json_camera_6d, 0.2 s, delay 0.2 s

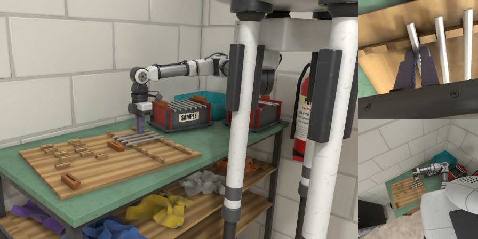R -161 43 1280, -3 96 26, 65 22 -73, 9. Base. Camera 413, 2 -97 -26
{"arm": {"position": [-0.161, 0.043, 1.280], "rotation": [0.762, -0.151, 0.630, 0.647, 0.215, -0.731], "gripper": 0.009}, "base": [0.000, 0.000, 0.000]}

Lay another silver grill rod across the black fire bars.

{"arm": {"position": [-0.155, 0.004, 1.271], "rotation": [0.767, -0.150, 0.624, 0.641, 0.218, -0.736], "gripper": 0.000}, "base": [0.000, 0.000, 0.000]}
